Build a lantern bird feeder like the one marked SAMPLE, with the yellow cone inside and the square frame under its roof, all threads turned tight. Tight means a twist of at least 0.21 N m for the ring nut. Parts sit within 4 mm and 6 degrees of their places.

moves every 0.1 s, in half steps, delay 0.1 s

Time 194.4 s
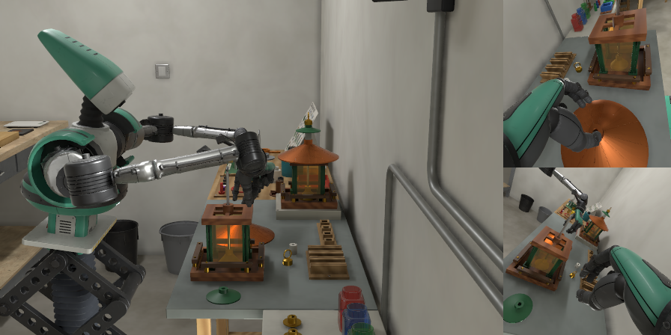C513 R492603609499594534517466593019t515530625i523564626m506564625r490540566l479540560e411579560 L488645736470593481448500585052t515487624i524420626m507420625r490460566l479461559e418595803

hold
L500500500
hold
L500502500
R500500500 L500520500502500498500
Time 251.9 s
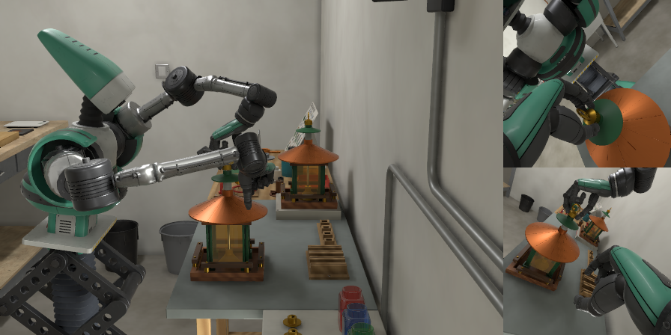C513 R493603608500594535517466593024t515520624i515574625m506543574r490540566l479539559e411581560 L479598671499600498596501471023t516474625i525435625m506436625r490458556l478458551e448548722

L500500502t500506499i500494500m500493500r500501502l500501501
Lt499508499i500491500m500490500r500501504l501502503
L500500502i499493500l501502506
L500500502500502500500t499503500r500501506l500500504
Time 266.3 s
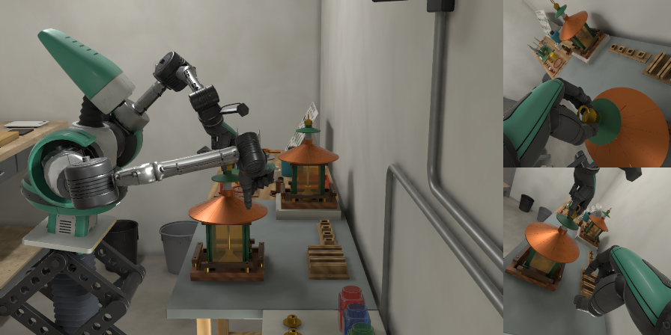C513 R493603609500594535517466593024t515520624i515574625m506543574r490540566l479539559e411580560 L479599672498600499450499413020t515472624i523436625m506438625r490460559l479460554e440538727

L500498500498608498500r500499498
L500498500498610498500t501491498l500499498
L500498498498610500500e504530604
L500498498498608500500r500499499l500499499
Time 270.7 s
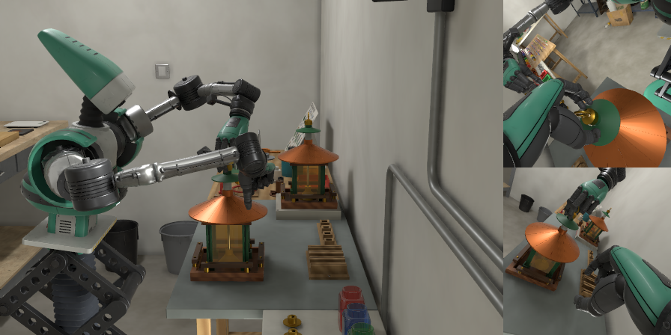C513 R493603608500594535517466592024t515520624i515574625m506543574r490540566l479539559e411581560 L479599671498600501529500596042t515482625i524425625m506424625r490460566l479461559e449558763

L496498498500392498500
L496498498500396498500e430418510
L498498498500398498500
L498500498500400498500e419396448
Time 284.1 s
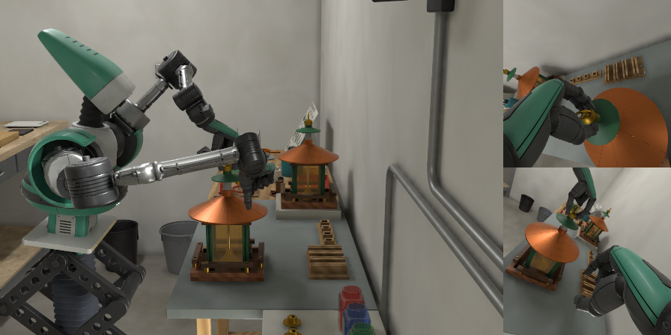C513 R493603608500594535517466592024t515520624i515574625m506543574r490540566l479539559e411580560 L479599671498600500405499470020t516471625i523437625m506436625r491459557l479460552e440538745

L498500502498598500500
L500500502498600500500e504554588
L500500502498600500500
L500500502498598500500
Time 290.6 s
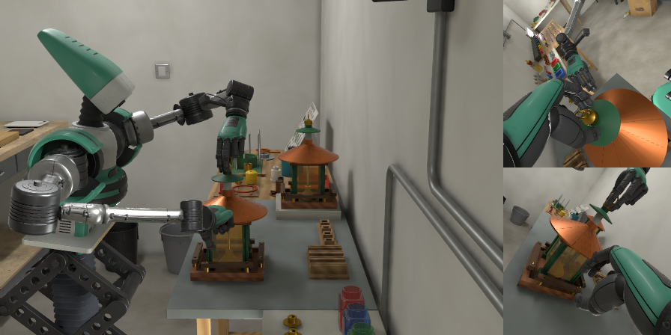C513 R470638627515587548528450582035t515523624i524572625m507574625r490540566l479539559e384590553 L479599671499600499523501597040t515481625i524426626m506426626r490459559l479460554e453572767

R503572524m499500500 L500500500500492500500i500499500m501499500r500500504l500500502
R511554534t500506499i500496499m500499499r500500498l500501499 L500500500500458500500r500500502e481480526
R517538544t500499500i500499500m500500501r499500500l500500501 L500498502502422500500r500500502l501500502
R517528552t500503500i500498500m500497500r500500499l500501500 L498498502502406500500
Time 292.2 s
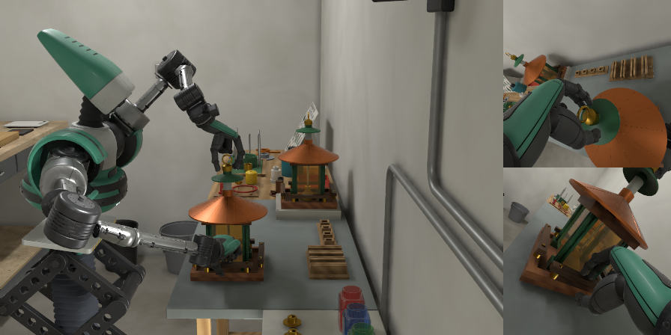C513 R475660644516586549527449581030t515524624i524569625m506570625r490540566l479539560e401599556 L479599672499600499419498441042t515482625i524425626m507425626r490460566l478461559e440538742

L498456498502478500500
Rm500498500 L494456496502488500500
L490466490500482502500
L488478486500474500500
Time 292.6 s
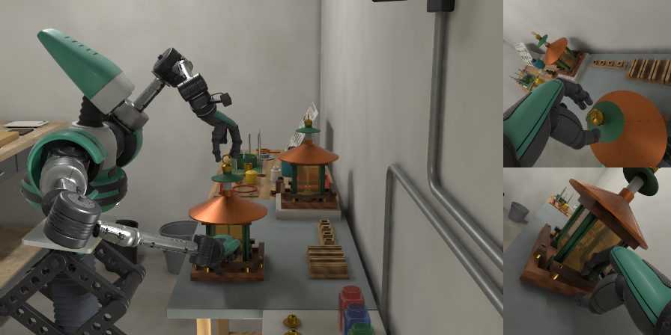C513 R475660644516586549527449581030t515524624i524569625m506570625r490540566l479539560e401598556 L478591671499600499434499424042t515482625i524425626m507425626r490460566l478461559e438535734

Rm500498501 L486488484502470500500
L486492482500470500500
Rm500497501 L488492484500470500500
L488490486500470500500
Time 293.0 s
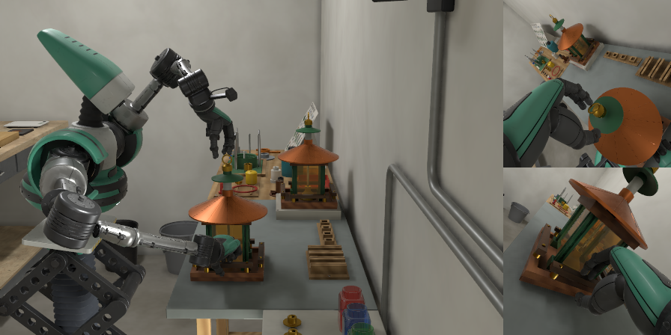C513 R475660644516586549527449581030t515524624i524569625m506570625r490540566l479539560e401598556 L475588667500600499453499412042t515482625i524425626m507425626r490460566l478461559e437535726

L488490484500470500500
L488492484500474500500e483496464
L492496488500478500500e475490467
L496496494500488500500e484492482
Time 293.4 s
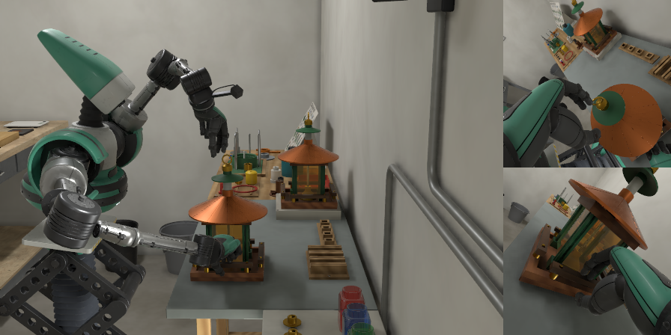C513 R475660644516586549527449581030t515524624i524569625m506570626r490540566l479539560e401598556 L473586664500600500472500404042t515482625i524425626m507425626r490460566l478461559e435536718

hold
hold
L500502502500500500500
L500500500
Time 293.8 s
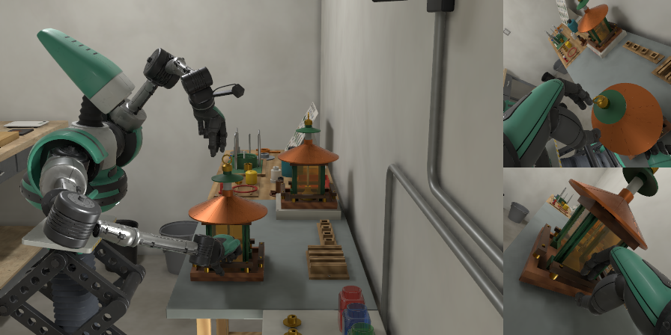C513 R475660644516586549527449581030t515524624i524569625m506570626r490540566l479539560e401598556 L472586663500600500476500403042t515482625i524425626m507425626r490460566l478461559e433535716

Rm500497499
Lt515493500i501490500m500495501r500501501
Lt541472492i502468496m500475502r500500517l500501506
Lt551451477i502445482m499452497r496473548l497492530
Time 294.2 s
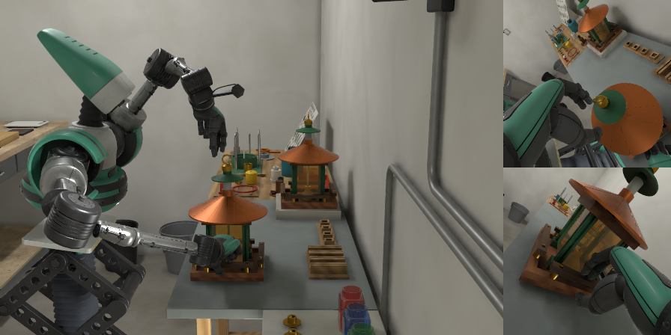C513 R475660644516586549527449581030t515524624i524569625m506570625r490540566l479539560e401598556 L472586663500600500476500403044t525478625i525419626m507421627r490460567l479461560e433535716

Lt535437461i501450476m498438482r493421546l487458544
Lt503440456i501466476m498453479r493403515l478424523
Lt487461470i500485487m498473481r496425483l482431498
Lt489484488i500495495m499494494r500476488l492466488
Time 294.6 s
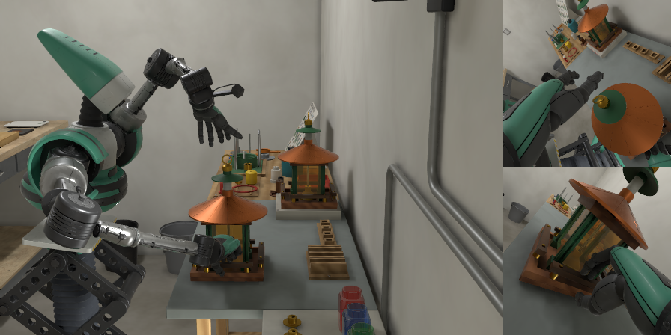C513 R475660644516586549527449581030t515524624i524569625m506570625r490540566l479539560e401598556 L472586663500600500476500403035t568408582i527361601m505355610r483375614l461404603e433535716

Rm500496500 Lt495497499i500503504m500507505r501496497l499491493
Lt496507510i502514513m500555521r502528515l501504503
Lt488514516i503520516m501598496r505578507l509541512
Lt479519516i502521515m501593455r506596467l518574490
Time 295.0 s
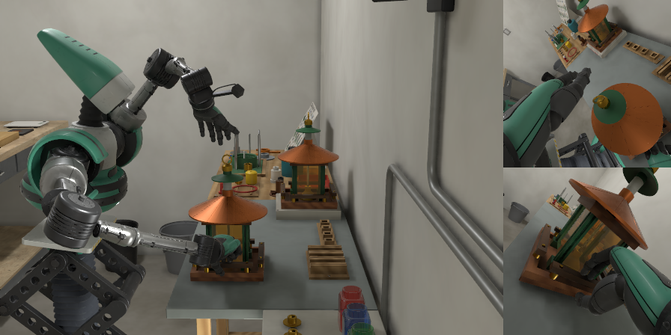C513 R475660644516586549527449581030t515524624i524569625m506570625r490540566l479539560e401598556 L472586663500600500476500403011t557403582i528367607m505386625r484380615l459389595e433535716

Lt480516511i501515509m499551442r505566441l517567459
Rm500496500 Lt485509503i500509505r502521449l515531451
Lt493502498i500508503l506504473
Lt498502499m500500494l501500495
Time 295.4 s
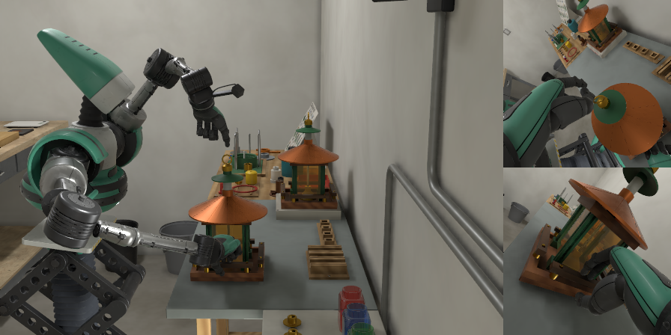C513 R475660644516586549527449581030t515524624i524569625m506570625r490540566l479539560e401598556 L472586663500600500476500403000t534420595i529386620m505460569r490463562l478463559e433535716

L502504500m500499495r500500498l500500498
L500522500l500500498e512510502
L500540500e524520507
L502544498e530526507
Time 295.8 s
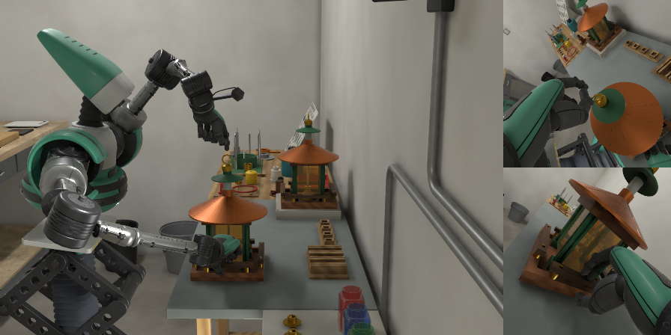C513 R475660644516586549527449581030t515524624i524569625m506570625r490540566l479539560e401598556 L472589663500600500476500403000t533422594i529390621m505460564r490463559l478463555e434536716

L502538498e530526505
L500534500e528526505
L500530502e524524507
L502524504e520520506
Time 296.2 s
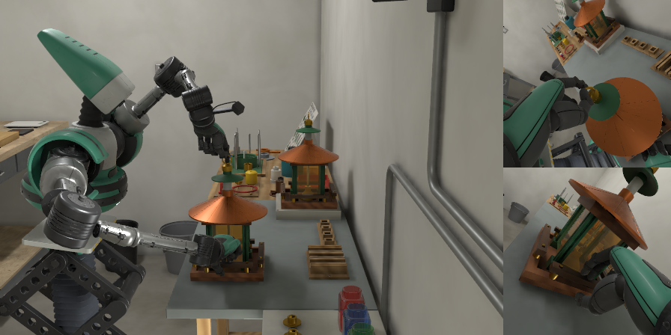C513 R475660644516586549527449581030t515524624i524569625m506569625r490540566l479539560e401598556 L472598663500600500476500403000t533422594i529390621m505459564r490463559l478463555e441541718

L506518508e516514510
L508510514500502502500e512508514
L508504516
L508500518500500500500
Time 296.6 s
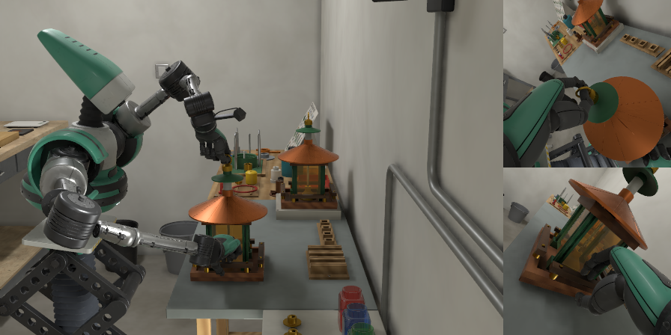C513 R475660644516586549527449581030t515524624i524569625m506569625r490540566l479539560e401598556 L473601665499600500475500403000t533422594i529390621m505459564r490463559l478463555e444544720

L508500518500502500500
L504500512500516500500e488480516
L498500508502530500500e472464515
L496498508502536500500e478470522
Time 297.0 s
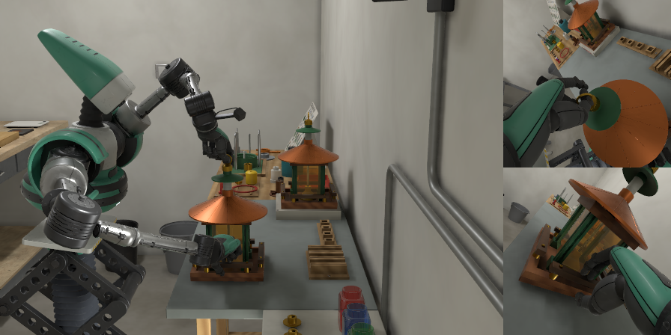C513 R475660644516586549527449581030t515524624i524569625m506569625r490540566l479539560e401598556 L474601668499600500467500406000t533422594i529390621m505459564r490463559l478463555e444543724

L498500508500538500500
L498500508500538500500
L498500508500536500500
L498500508500536500500
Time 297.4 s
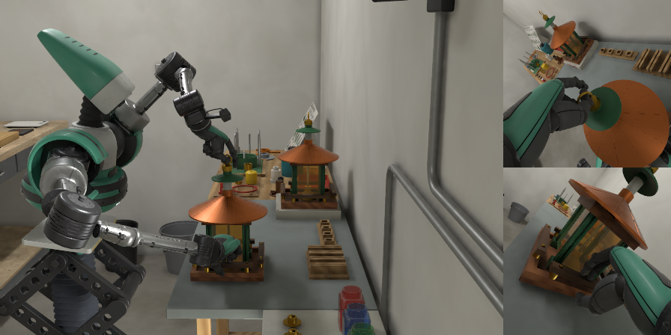C513 R475660644516586549527449581030t515524624i524569625m506569625r490540566l479539560e401598556 L473601670499600500442500419000t533422594i529390621m505459564r490463559l478463555e441538730

Rm500497499 L500500508500538500500
L500498508500538500500
L500500508498536500500e495496540
L502500508500536500500
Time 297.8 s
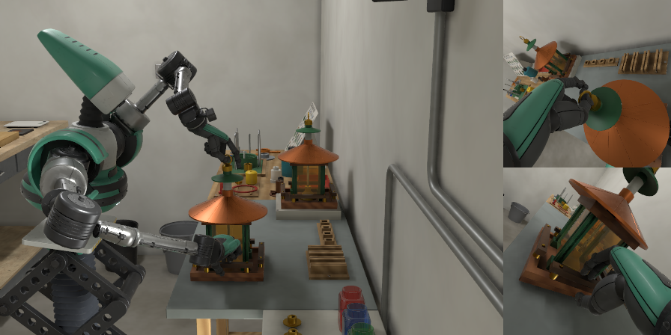C513 R475660644516586549527449581030t515524624i524569625m506570625r490540566l479539560e401599556 L473601672499600500421500438000t533422594i529390621m505459564r490463559l478463555e441538738

L502500508500538500500
L502500508500538500500
Rm500496500 L502500508500538500500
L504500506500538500500t499500501e507520544
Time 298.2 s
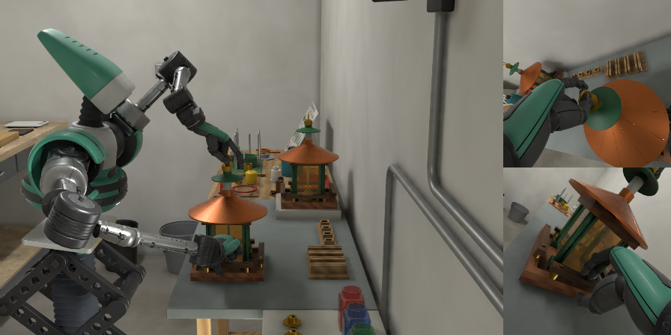C513 R475660644516586549527449581030t515524624i524569625m506570625r490540566l479539560e401599556 L473601674500600500407500463000t533422594i529390621m505459564r490463559l478463555e440539747

L504500506500536500500
L504500508500536500500
L506500508500538500500t500501501
L506500508500538500500
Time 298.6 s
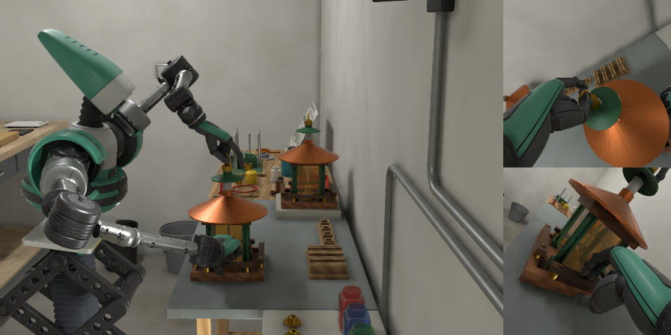C513 R475660644516586549527449581030t515524624i524569625m506570625r490540566l479539560e401599556 L474601675500600501400500490000t532421594i529390621m505459564r490463559l478463555e441543756

L506500508498538500500
L506500506498538500500t500501501
L506500506500538500500e495520538
L508500506500538500500
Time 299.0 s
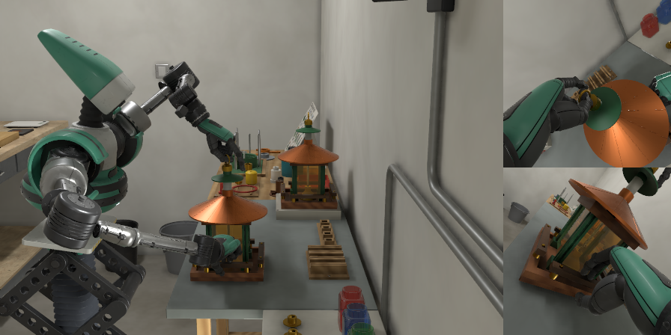C513 R475660644516586549527449581030t515524624i524569625m506570625r490540566l479539560e401599556 L475601676500600500402500519000t532422594i529390621m505459564r490463559l478463555e441548766

Rm499496500 L508500504500538500500
L508500504500538502500
L508500504500538502500t500501502
Rm500496500 L508500504500538500500
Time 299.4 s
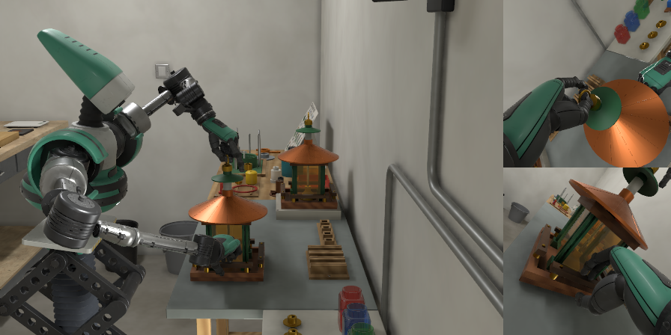C513 R475660644516586549527449581030t515524624i524569625m506569625r490540566l479539560e401598556 L476601677499600501411499546000t532422594i529390621m505459564r490463559l478463555e441553773

L508500502500538500500t500502502e498522522
L510500502498538500500e498520518
L510500502500538500500
L508498502500540500500t501502503
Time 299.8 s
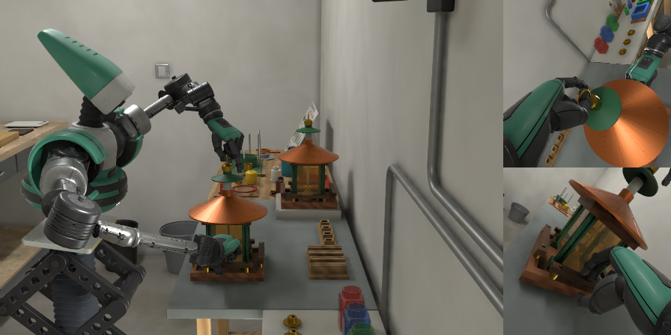C513 R475660644516586549527449581030t515524624i524569625m506569626r490540566l479539560e401599556 L478601678500600500427500569000t532422594i529390621m505459564r490463559l478463555e441558777

L508500500500540500500
L510500500500540500500
L508500498500540500500
L508500498500540500500
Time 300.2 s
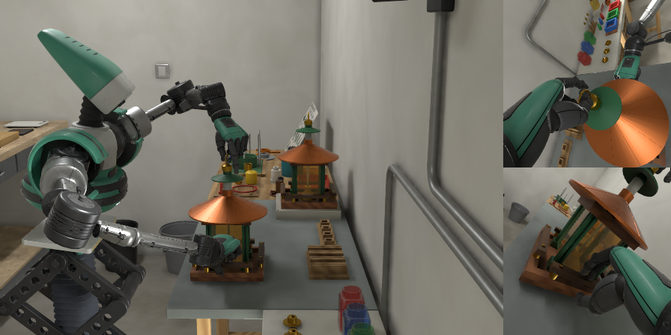C513 R475660644516586549527449581030t515524624i524569625m506569626r490540566l479539560e401598556 L480601678500600500450500586000t533422594i529390621m505459564r490463559l478463555e442563779

L508500498500540500500
L508500496500540502500t500502503
Rm500496499 L508500496500540502500e516512482
L506500496500540500500t500502504
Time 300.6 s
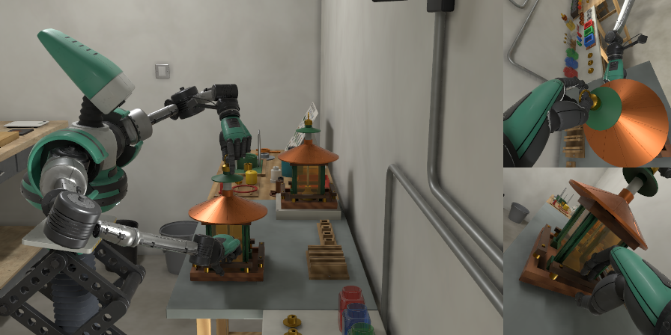C513 R475660644516586549527449581030t515524624i524569625m506569626r490540566l479539560e401598556 L482601677499600500475500597000t533422594i529390621m505459564r490463559l478463555e445568777

L506500496500538500500
Rm500497499 L504500498500526500500t501502504
hold
hold
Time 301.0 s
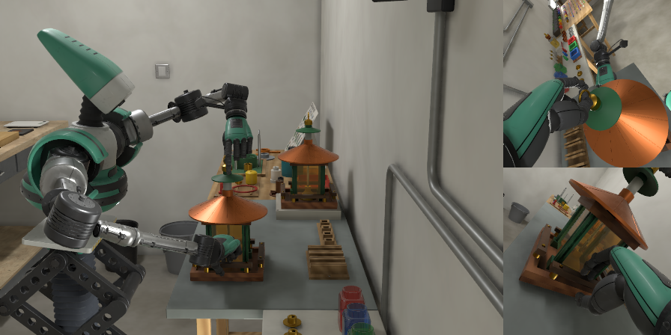C513 R475660644516586549527449581030t515524624i524569625m506569625r490540566l479539560e401598556 L483601677500600500495500600000t532421594i529390621m505459564r490463559l478463555e448571774

Rm500496500
L500498500500502500500
L498498502500490500500
L494500504502476500500
L492500504502470502500t501502504
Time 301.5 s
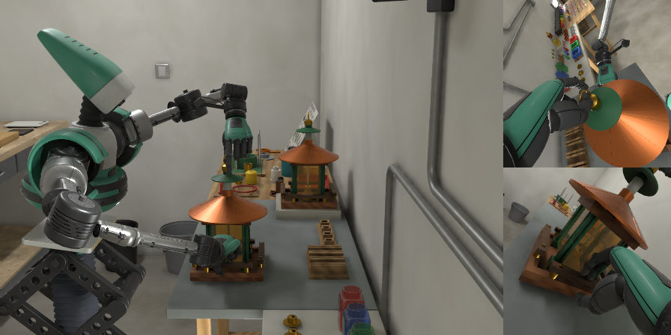C513 R475660644516586549527449581030t515524624i524569625m507570625r490540566l479539560e401598556 L483601677500600499491501600000t533422595i529390621m505459564r490463559l478463555e448570775

L492500504500468500500
L492502504500468500500e484480512
L492502502500468500500e484478510
L492500500500466500500e486478506
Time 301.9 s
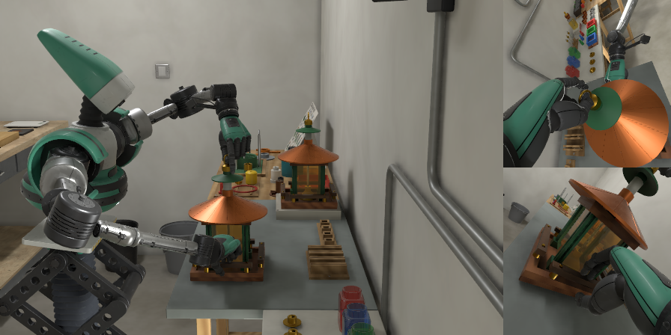C513 R475660644516586549527449581030t515524624i524569625m507569625r490540566l479539560e401598556 L481601678500600500466500594000t533422597i529390621m505459564r490463559l478463555e444567778

L492500500500466500500t500502501
L492500500502466500500
Rm499496500 L492500500502466500500t500501500
L494500500500466500500t500499498
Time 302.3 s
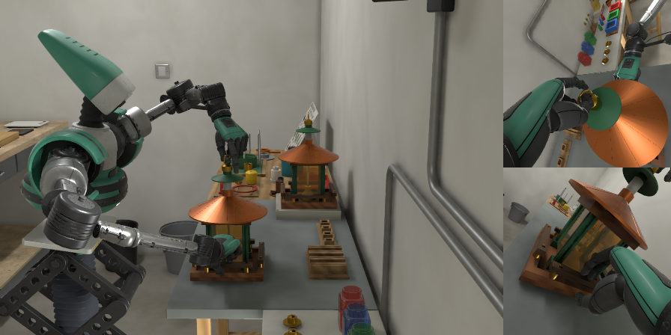C513 R475660644516586549527449581030t515524624i524569625m507569625r490540566l479539560e401599556 L479601678499600500443500582000t533424598i529390621m505459564r490463559l478463555e442562779

L494500500500464500500t500499498
L494500500500464500500t500498497
L492500498500468500500e494472488
L488500506502480500500
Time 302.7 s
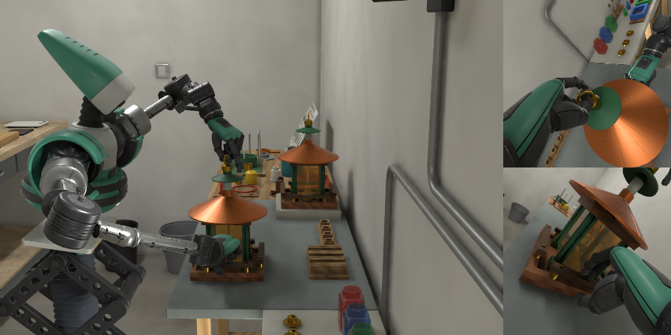C513 R475660644516586549527449581030t515524624i524569625m506569625r490540566l479539560e401599556 L478601678499600500423500564000t533423596i529390621m505459564r490463559l478463555e440558778

L484498514
L486496518
L488488516
L492476510500502502500
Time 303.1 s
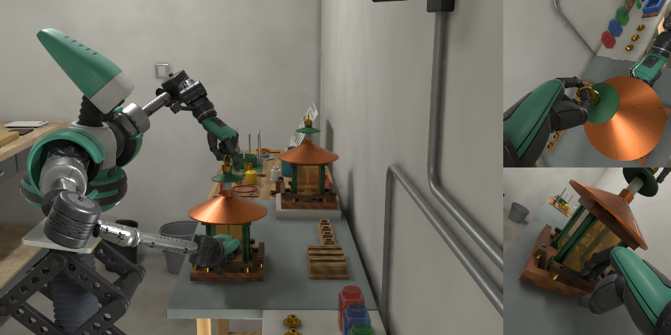C513 R475660644516586549527449581030t515524624i524569625m506569625r490540566l479539560e401598556 L474601680500600500418499557000t533422594i529390621m505459564r490463559l478463555e438556779

R500508498m500497500 L496462504
Rm501497500 L498450502
L492446506500502500500
L468454521500506500500
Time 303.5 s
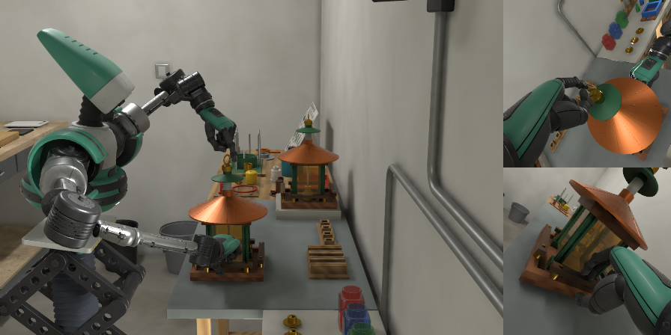C513 R475660644516586549527449581030t515524624i524569625m506569625r490540566l479539560e401598556 L473593682499600500418499558000t533422594i529390621m505459564r490463559l478463555e436554780

R500506500 L445466539500510500500e461502541
R498494500 L429474552500514500500e451512553
R498482498m499496499e490498496 L421476556500516500500e449520555
R498474488m499499499e484496496 L431480548502514500500
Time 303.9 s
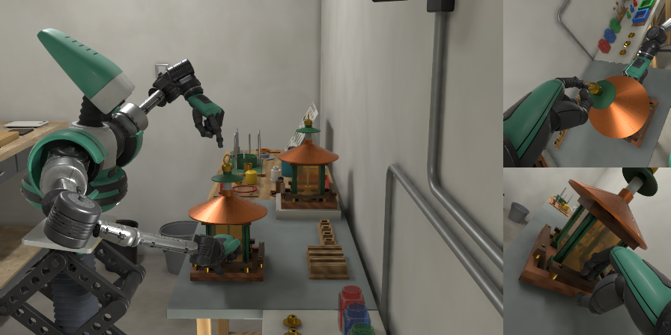C513 R475660644516586549528449581029t515524624i524569625m507568626r490540566l479539560e401598556 L462585689499600500423500563000t533422594i529390621m505459564r490463559l478463555e429555787

R497474476m500502500 L447484535502510502500
R495476456 L472492517502506502500
R493478436m500502500 L492498506
R492478426
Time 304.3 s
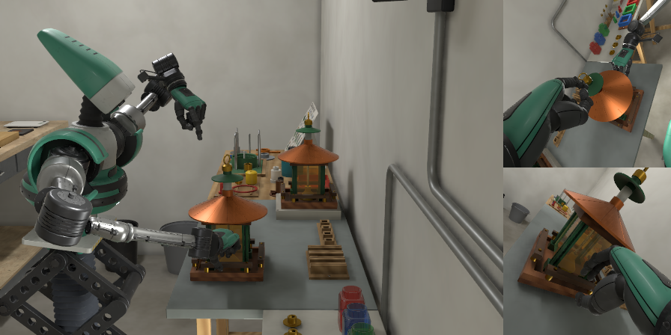C513 R474654638516586548528449582029t515524624i524569625m506568625r490540566l479539560e396596555 L451581697500600500428500569000t533422594i529390621m505459564r490463559l478463555e422559794

R490478424m500501500
R489480434
R493484450
R497492472 L500500500
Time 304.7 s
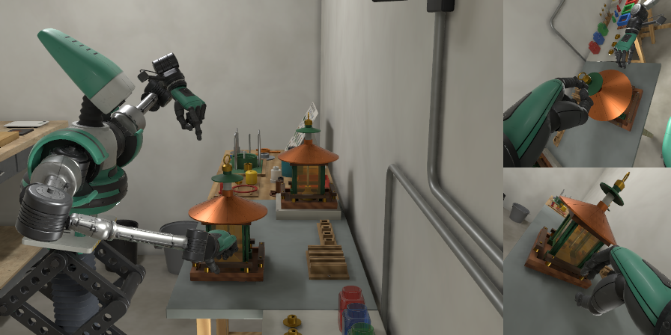C513 R472650623516586548528449582030t515524624i524569625m506569625r490540566l479539560e387593553 L451581697499600501428499569000t533422594i529390621m505459564r490463559l478463555e422559794

R500498490
hold
hold
hold
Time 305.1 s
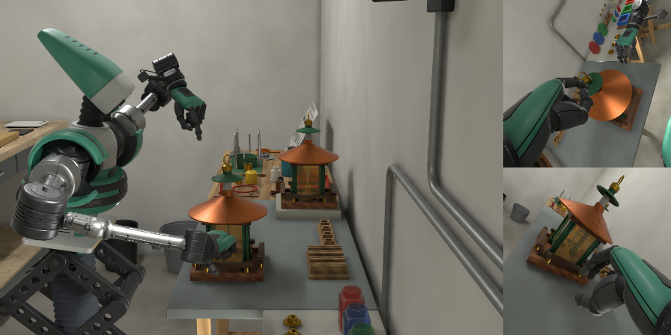C513 R472649619516586548528449582030t515524624i524569625m506569625r490540566l479539560e386592553 L451581697499600501428499569000t533422594i529390621m505459564r490463559l478463555e422559794

hold
hold
R500502500
hold
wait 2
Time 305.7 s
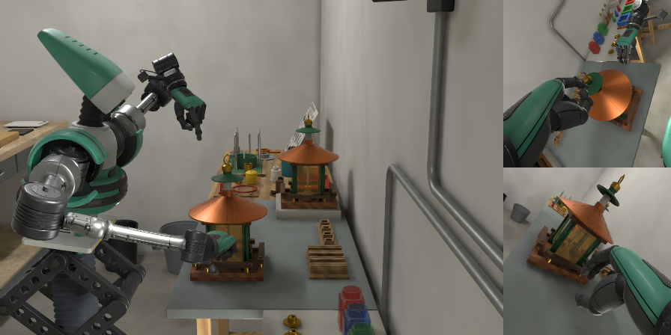C513 R472649619516586548528449582030t515524624i524569625m506569625r490540566l479539560e386593553 L451581697499600501428499569000t533422594i529390621m505459564r490463559l478463555e422559794

hold
hold
hold
hold
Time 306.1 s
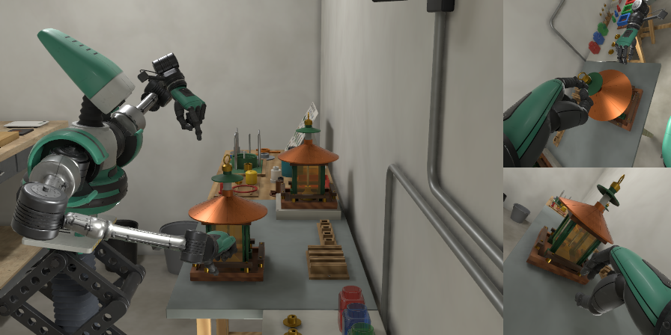C513 R472649619516586548528449582030t515524624i524569625m506569625r490540566l479539560e386593553 L451581697499600501428499569000t533422594i529390621m505459564r490463559l478463555e422559794

hold
hold
hold
hold
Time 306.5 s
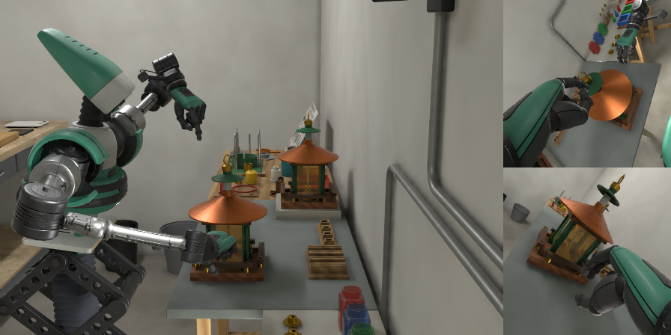C513 R472649619516586548528449582030t515524624i524569625m506569625r490540566l479539560e386593553 L451581697499600501428499569000t533422594i529390621m505459564r490463559l478463555e422559794

done
